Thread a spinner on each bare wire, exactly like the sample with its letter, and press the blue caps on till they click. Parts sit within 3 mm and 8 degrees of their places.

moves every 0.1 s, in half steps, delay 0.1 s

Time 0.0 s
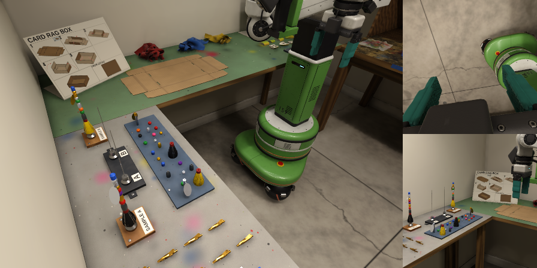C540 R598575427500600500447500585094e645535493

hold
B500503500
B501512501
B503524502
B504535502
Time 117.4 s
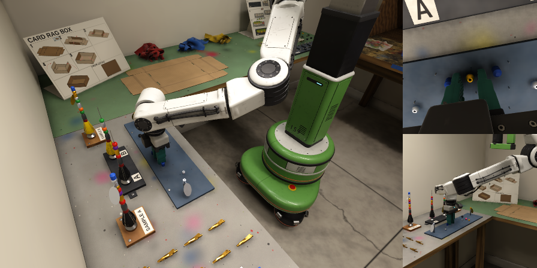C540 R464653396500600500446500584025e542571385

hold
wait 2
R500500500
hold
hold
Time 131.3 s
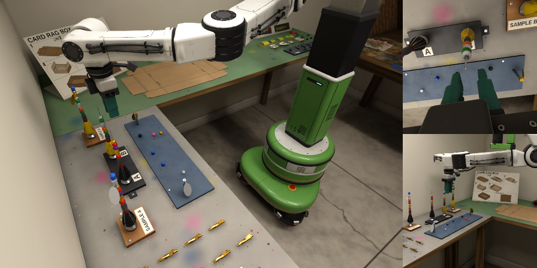C540 R432609404500600499441500581025e513545393

R568508500501462499500
R563512480500460500500e559510467
R557516464500460500500e559508470
R553518457501462499500e553510475
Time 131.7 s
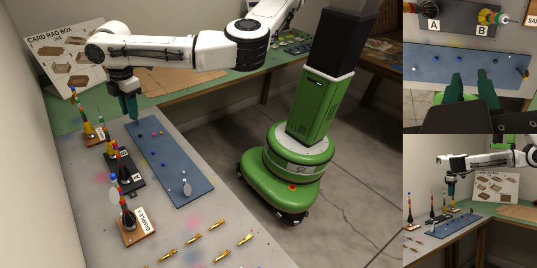C540 R446611403500600499422500562025e525548385

R549520452501462499500e553512478
R549518450500460500500
R550518451500460500500
R550518451500462500500
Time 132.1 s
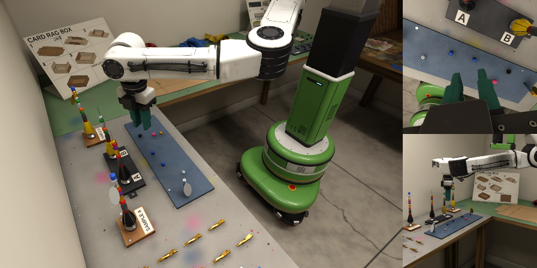C540 R456615393500600500407500537025e536550381

R549518452500462500500
R549518452500462500500
R547518451500460500500e548510491
R549518450500460500500e547508492
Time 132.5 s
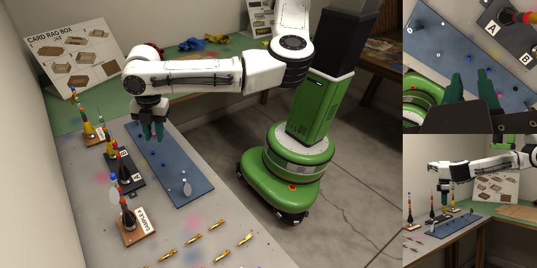C540 R467619383500600500401500510025e548554378

R550518451500460500500e548508493
R549518452500462500500e547510495
R547520451500462500500
R546524452500460500500
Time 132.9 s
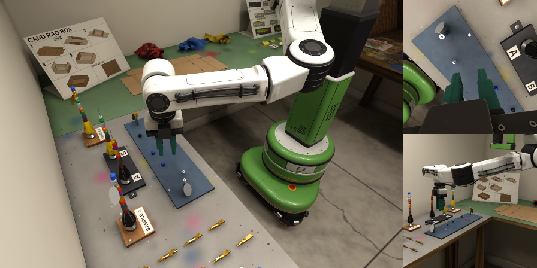C540 R477623373500600500402500482025e558556377

R544532456500460500500
R540544463500462500500
R529546473500466500500
R516540482499474499500e508516506
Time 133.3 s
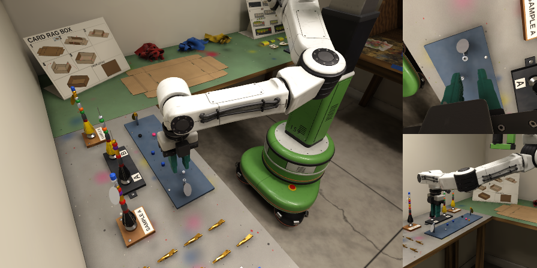C540 R486630364500600500411500455025e566561377

R507526493499484499500
R501512499500492500500
R500504500
hold
